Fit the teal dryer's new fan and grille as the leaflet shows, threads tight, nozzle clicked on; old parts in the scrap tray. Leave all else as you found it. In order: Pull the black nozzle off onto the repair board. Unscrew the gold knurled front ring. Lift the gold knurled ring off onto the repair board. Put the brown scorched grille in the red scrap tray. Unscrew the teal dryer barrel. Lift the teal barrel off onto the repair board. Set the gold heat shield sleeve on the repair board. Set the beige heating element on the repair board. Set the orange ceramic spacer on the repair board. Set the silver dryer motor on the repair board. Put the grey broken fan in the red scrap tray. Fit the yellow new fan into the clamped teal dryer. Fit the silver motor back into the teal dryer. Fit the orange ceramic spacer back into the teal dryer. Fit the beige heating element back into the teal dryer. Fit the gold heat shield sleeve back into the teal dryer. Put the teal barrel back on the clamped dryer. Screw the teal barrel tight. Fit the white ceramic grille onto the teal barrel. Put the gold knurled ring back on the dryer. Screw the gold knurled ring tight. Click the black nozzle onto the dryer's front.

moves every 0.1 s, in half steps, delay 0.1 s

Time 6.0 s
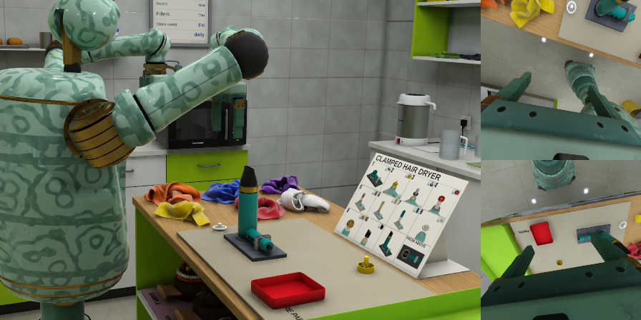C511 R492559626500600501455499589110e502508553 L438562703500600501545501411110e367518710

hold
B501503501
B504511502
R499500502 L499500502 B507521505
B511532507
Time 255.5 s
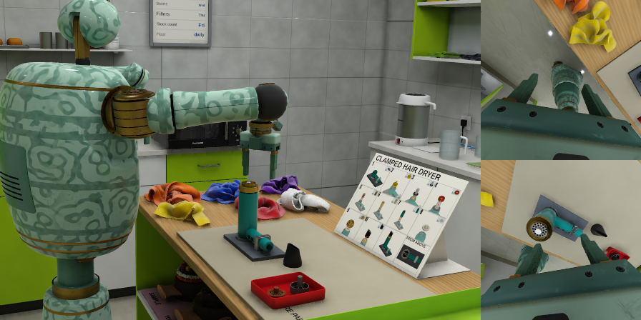C511 R517601688499600500592501460074e517538615 L415590756500600500585500447086e344537770

R554526421500460500500
R552536423500460500504
R549548426500460500500
R546558433500462500500
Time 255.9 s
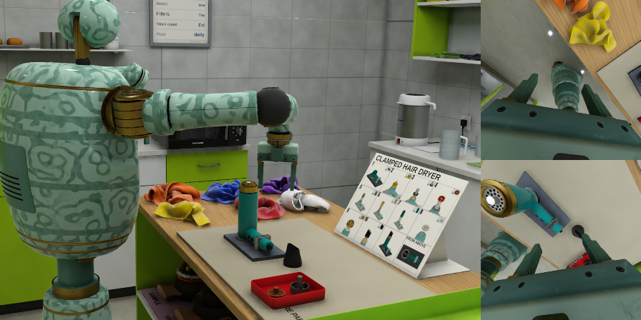C511 R529607671499600500599501489078e518540599 L415590756500600500585500447086e344537770

R538570443500462500500
R531578453500460500500
R522584467500462500500
R513582479501466498500
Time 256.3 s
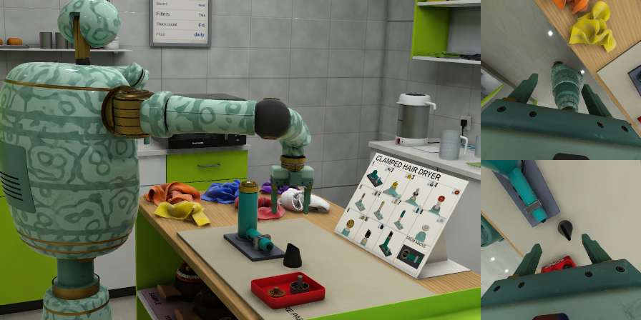C511 R538622658499600500598501519078e517546591 L415590756500600500585500447086e344537770

R508560490501476498500
R503534497500486500500
R500516500500492500500
R499508497
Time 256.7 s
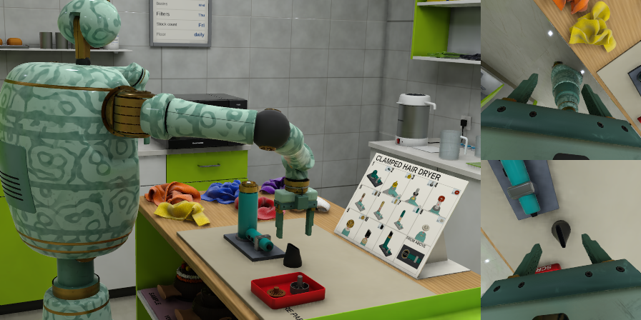C511 R540635655499600500593501537078e517551593 L415590756500600500585500447086e344537770

hold
R500500500
hold
hold
hold
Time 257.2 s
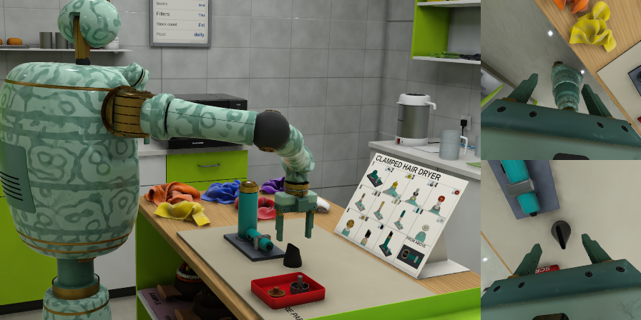C511 R540637655499600500592501538078e517552593 L415590756500600500585500447086e344537770

hold
hold
R498498499
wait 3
R500524500
R500550500
R498566499
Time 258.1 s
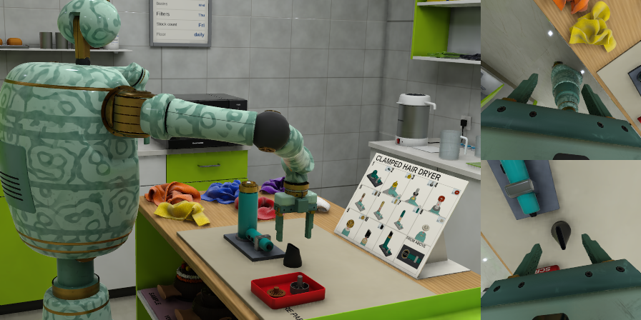C511 R540638655500600500592500538078e517553593 L415590756500600500585500447086e344537770

R498566499501500498500
R499554497
R501536498
R501518498
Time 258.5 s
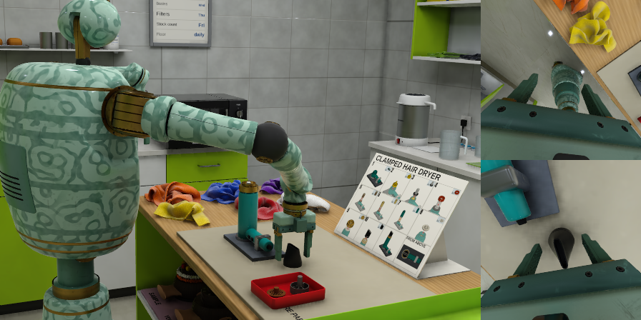C511 R540652655500600500592500538078e517560597 L415590756500600500585500447086e344537770

hold
hold
hold
R500500500500500500460
hold
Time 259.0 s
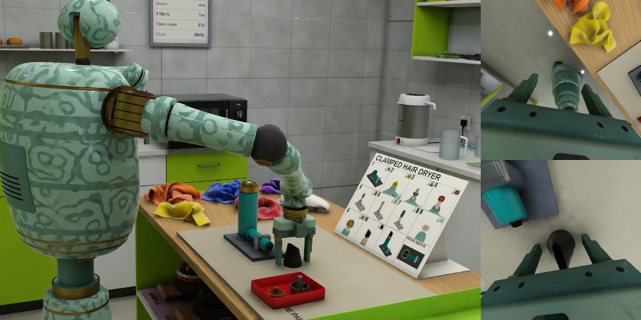C511 R540654655500600500592500538078e517561598 L415590756500600500585500447086e344537770

hold
R498498499
hold
hold
hold
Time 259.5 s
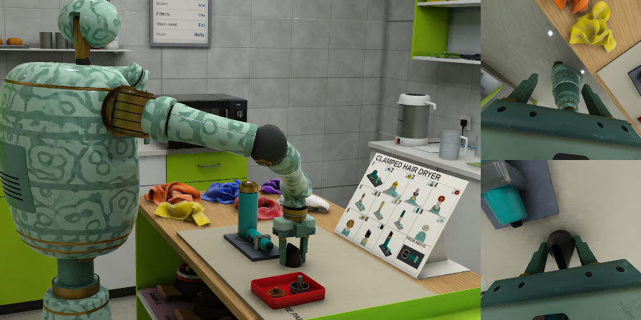C511 R540655655500600500592500538051e517561598 L415590756500600500585500447086e344537770

R500486500
R500466500
R497434503
R494406506
